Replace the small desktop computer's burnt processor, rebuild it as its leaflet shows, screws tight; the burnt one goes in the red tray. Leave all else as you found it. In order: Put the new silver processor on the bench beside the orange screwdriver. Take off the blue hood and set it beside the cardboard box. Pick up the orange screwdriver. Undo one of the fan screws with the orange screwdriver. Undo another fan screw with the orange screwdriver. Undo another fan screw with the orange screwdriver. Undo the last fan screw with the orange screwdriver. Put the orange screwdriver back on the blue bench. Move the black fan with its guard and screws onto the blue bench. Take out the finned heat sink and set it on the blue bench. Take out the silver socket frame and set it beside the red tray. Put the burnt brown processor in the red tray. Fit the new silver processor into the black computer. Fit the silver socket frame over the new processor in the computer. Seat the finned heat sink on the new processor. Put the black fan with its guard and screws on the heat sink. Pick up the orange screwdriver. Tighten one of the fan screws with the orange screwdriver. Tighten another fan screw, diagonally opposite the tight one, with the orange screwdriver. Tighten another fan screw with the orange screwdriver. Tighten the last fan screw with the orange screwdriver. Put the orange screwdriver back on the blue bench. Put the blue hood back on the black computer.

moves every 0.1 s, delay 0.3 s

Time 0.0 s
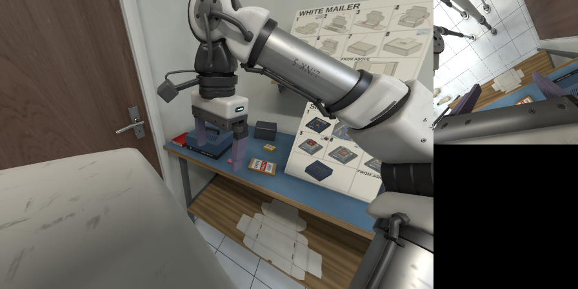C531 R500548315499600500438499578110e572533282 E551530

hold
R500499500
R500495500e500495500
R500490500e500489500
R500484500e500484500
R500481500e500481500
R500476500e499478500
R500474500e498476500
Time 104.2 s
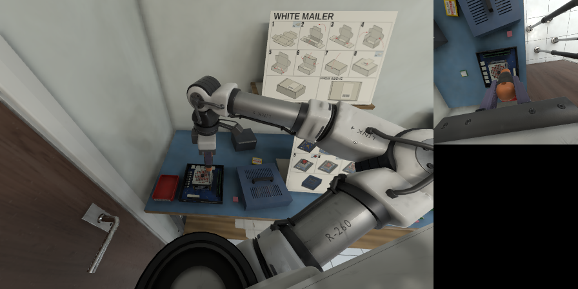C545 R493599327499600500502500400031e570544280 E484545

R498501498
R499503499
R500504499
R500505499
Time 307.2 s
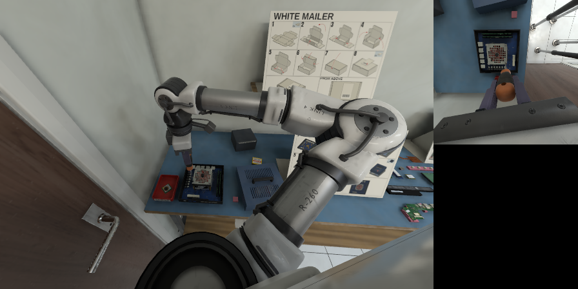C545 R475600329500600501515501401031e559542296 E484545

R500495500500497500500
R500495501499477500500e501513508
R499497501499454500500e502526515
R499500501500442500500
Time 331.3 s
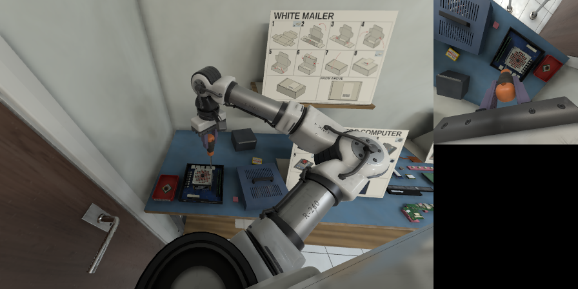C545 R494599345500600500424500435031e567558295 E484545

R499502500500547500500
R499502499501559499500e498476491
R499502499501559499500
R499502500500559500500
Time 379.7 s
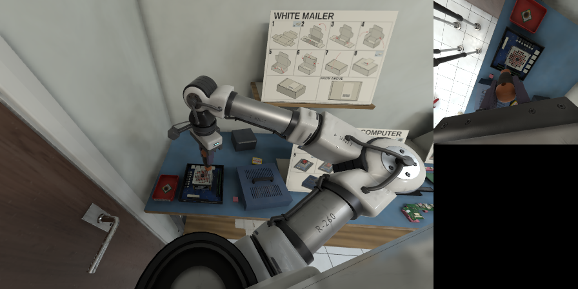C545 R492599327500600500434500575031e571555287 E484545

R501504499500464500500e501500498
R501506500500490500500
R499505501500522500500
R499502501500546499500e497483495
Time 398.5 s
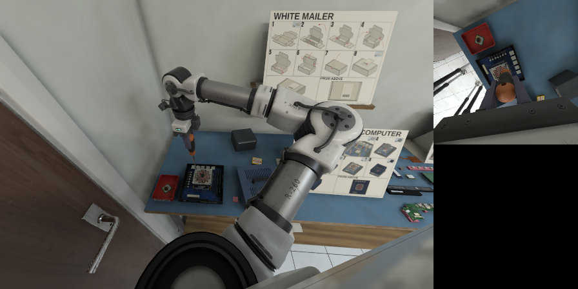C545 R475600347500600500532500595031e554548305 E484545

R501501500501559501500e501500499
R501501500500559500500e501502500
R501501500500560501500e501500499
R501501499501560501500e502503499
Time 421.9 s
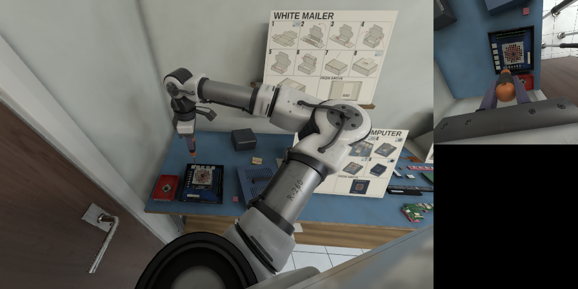C545 R476600346501600501502501400031e555546303 E484545

R500495500500497501500
R500495501499477501500
R500497501499454500500
R500499502500443500500
R500500502500441500500e500524511
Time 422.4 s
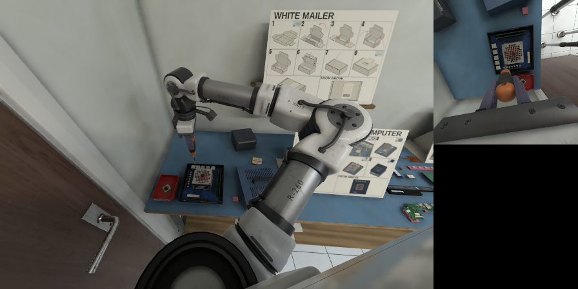C545 R476599346500600500503500400031e555546303 E484545

R499500501500440499500
R498500501500440499500e498505504
R499500501500440500500
R499499501500440500500e499496499
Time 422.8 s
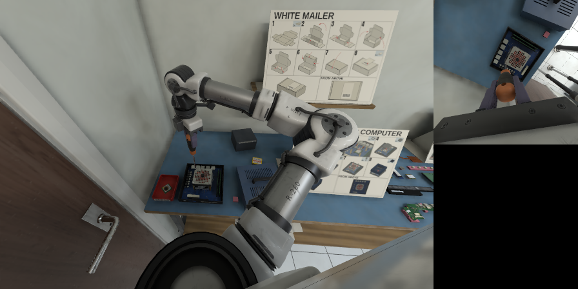C545 R476599347499600500569500428031e556554306 E484545

R498500501500440500500
R498500500500440499500e498497501
R498500499499440500500e498498501
R499499499499440500500
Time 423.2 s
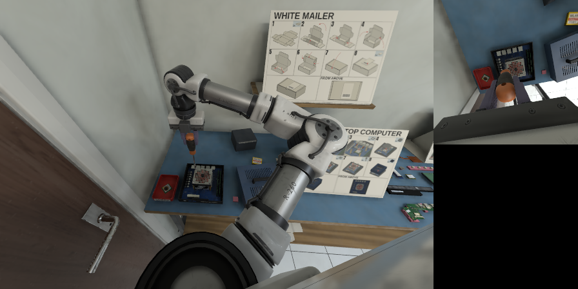C545 R476599347500600500600500506031e555556308 E484545

R499500499500440500500e498500501
R499500499500440500500
R499500498500440500500e499496499
R499500498499440500500e500500500
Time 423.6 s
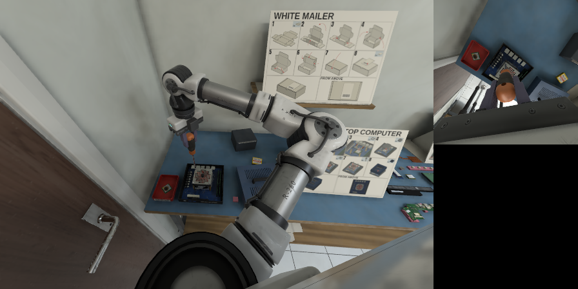C545 R475599347500600500560500580031e554557308 E484545

R500500498500440499500e500498499
R500500498500440499500e501499499
R501499498500440499500e501497498
R501499499499440500500e501497498
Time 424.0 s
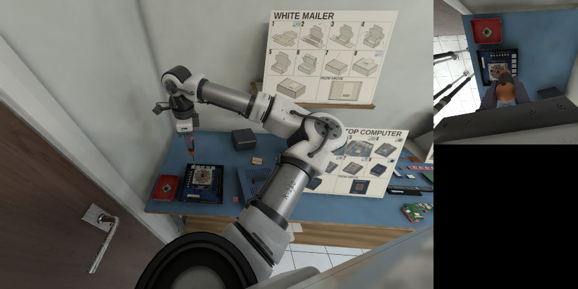C545 R475599346500600500478500597031e555556308 E484545

R502500499499440500500e501503500
R502501499499444499500e501497498
R501504499500464499500
R500506500
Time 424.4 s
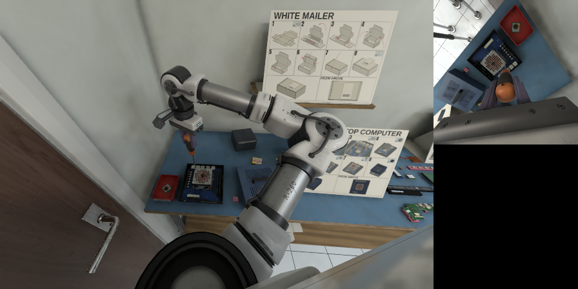C545 R475599346500600501411500546031e555556308 E484545

R500505500
hold
R500502500499500500500
hold
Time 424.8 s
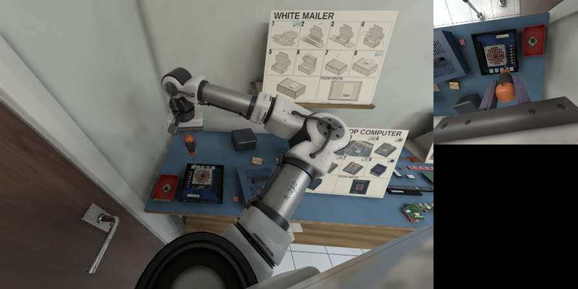C545 R475600345500600501400500494031e555556307 E484545

hold
R499502500500524501500
R499502500500548501500e499482493
R498502501500560501500
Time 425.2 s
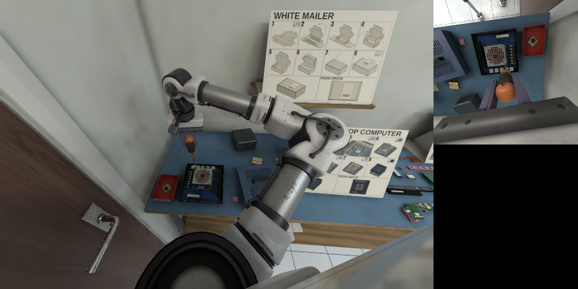C545 R475600345500600501400500494031e555556307 E484545

R498502501500561501500
R499502502500561501500e498494499
R499502502500561501500
R499502502500561501500e500504502
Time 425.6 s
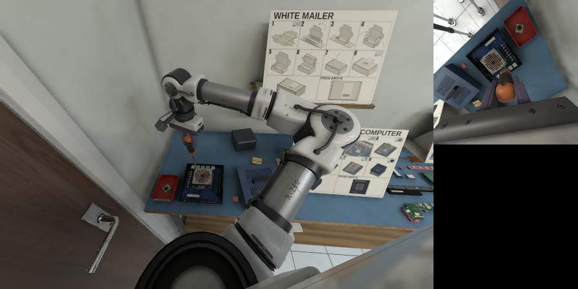C545 R475600346500600501417500556031e555550305 E484545

R500502501500561501500e499501501
R500502501500561501500e501506502
R500502501500559501500
R500500500500490500500e500498499
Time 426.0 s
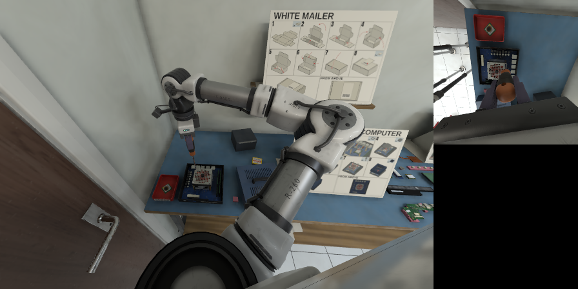C545 R475600347501600501488499599031e554547305 E484545

hold
hold
hold
hold
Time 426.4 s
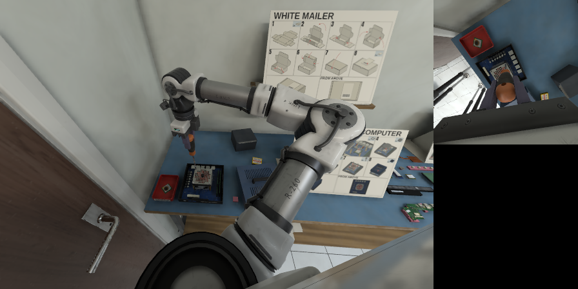C545 R475600347500600501519499598031e554546304 E484545

R500500500500501500500
R500500501499503500500
hold
hold
hold
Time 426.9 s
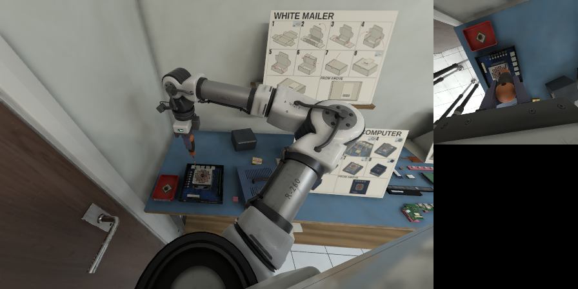C545 R475600347500600501512499599031e554547304 E484545

R500491501500500500505
R500483504500503501500
R500484516502514506500
R500492530504527511500e507513500
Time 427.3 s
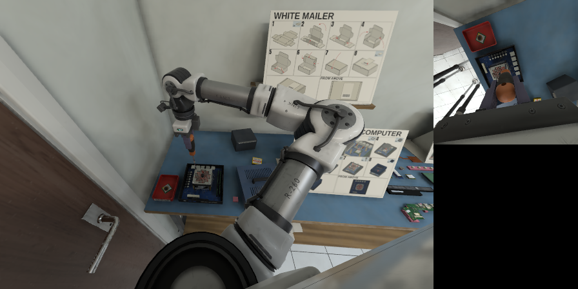C545 R475600347500600500514500599031e554547305 E484545

R501499543506537514500e509523503
R501504549508541515500e508518501
R500508549511542514500e506508498
R499511547514541512500e503502498
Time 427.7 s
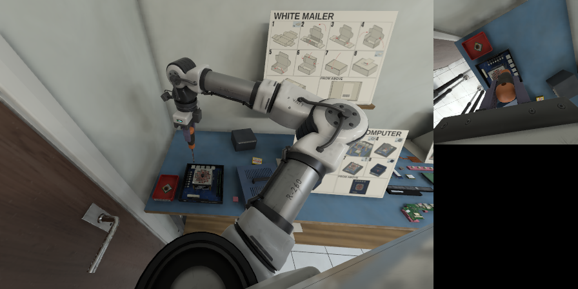C545 R475595354493600503533499594031e555547304 E484545

R496518546514536510500
R492527545514530508500
R487535541514526505500
R485539536513523504500
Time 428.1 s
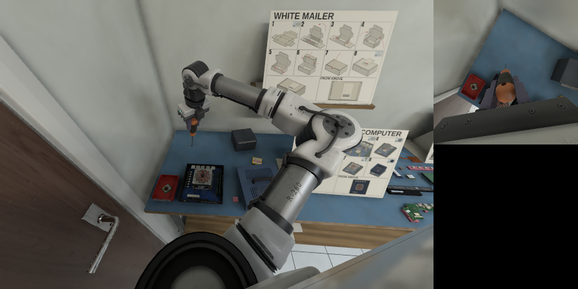C545 R475598374482595525581500559031e557552304 E484545

R485537530512521503500
R488533525511518502500
R492527514507511501500
R496524502503505500500
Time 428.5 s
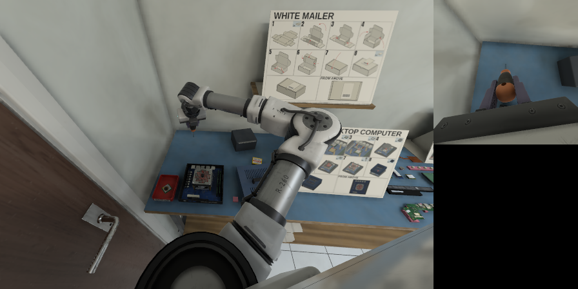C545 R471612391489587548597500523031e551555311 E484545

R500524488500501499500
R501527478498500499500
R503534474495500499505
R502537475494500500500
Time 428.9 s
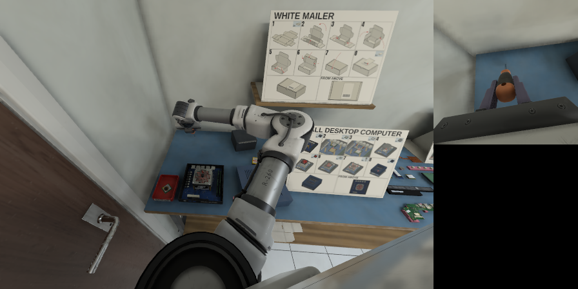C545 R468624397497581558600500505031e545560317 E484545

R501538478494500500500
R501540480494500500500
R501538485495500499500
R501534490496500499500
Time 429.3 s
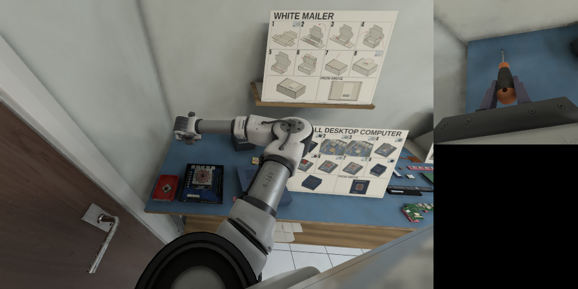C545 R468636388497583556600500505031e548565316 E484545

R500524493
R500515496
R500507498
R500502500499500500515
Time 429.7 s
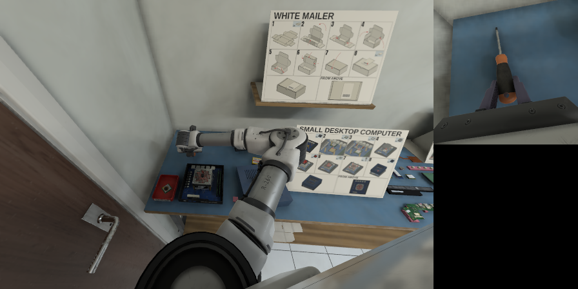C545 R468651381498586551600499505031e548573317 E484545

hold
hold
hold
hold
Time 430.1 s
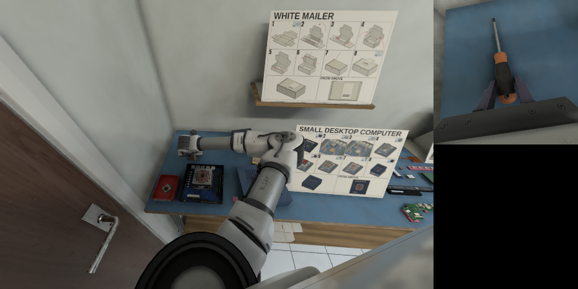C545 R468655380498586550600499505045e548575317 E484545

hold
R500491498
R501480494
R504466488
R509459483499498500500
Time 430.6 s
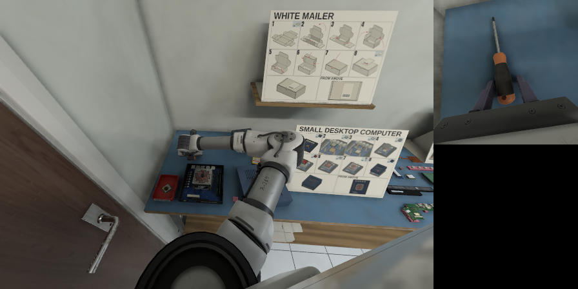C545 R468655380498587550600499505047e548575317 E484545

R522464479496488499500
R535475475492476499500
R544483473490471498500
R547486472491470497497
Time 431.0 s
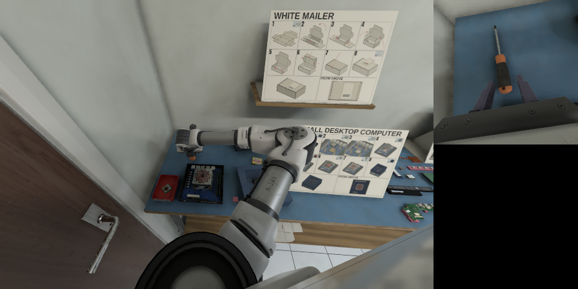C545 R470642376497587550600500506047e552568314 E484545

R549487472491470496500
R550488471491470495500
R550488471491471494500
R550487472492471494500
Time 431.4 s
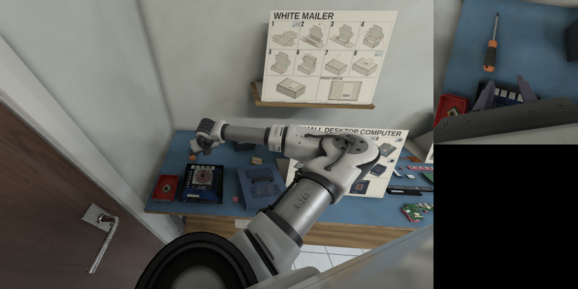C545 R486633365484592536591499542047e567559294 E484545

R551487473493470493500
R552487473494470492500
R553487473495471491500
R553487473496471491497
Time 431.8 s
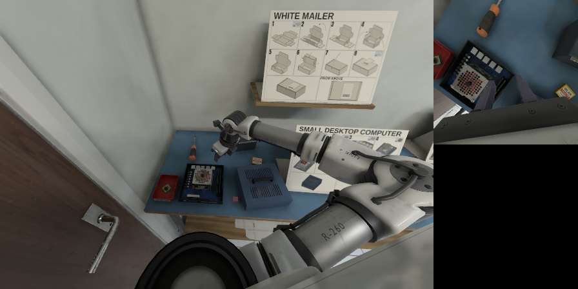C545 R507628353480596518566499575044e577557276 E484545

R553487474496470491500
R552488474497471491500
R546494478498474491500
R537502483499478492500
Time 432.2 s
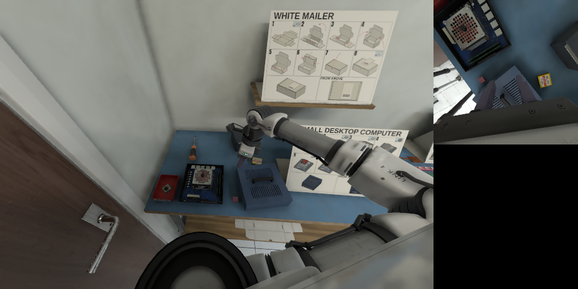C545 R528622342487599505529499596044e580556262 E484545

R523513490500487495500
R512521495500495498500
R505524498
R501520499
